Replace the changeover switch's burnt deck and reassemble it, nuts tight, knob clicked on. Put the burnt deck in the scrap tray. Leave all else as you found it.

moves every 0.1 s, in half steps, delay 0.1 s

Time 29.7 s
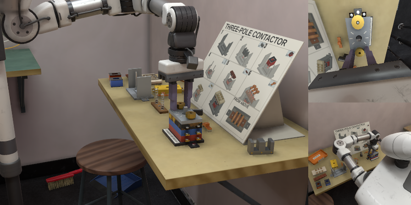C519 R516588498500600500407500463032e479522581

R500500500500616500500
R500500500500616500500
R500500500500616500500
R500500500500616500500
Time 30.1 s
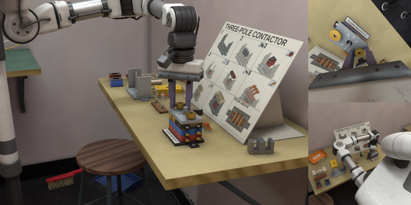C519 R516588498500600500410500544032e480525582

R500500500500616500500
R500500500500616500500
R500502500500616500500
R500500500500616500500
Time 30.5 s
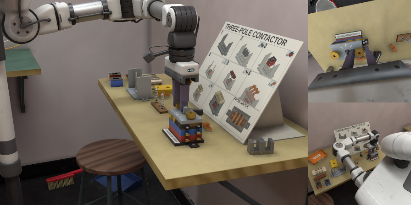C519 R516588498500600500473501596032e480528582

R500500500500616500500
R500500500500618500500
R500500500500610500500
R500500500500570500500
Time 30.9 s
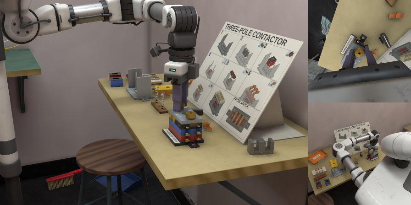C519 R516588498500600499544500590032e480530582

hold
R500500500500504500500
R500500500500500500482
hold
